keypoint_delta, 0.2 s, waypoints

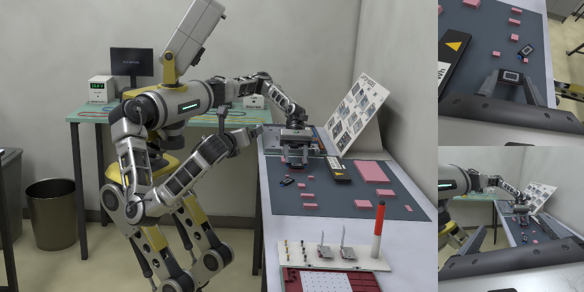R 73 407 1309, 38 8 92, 87 -36 -32, 110. L 283 577 1544, -5 65 -76, -100 0 6, 53. Base. Camera 1415, 1 32 95, 100 -2 0

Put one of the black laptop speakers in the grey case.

L500492500505500500496500500 B500500500
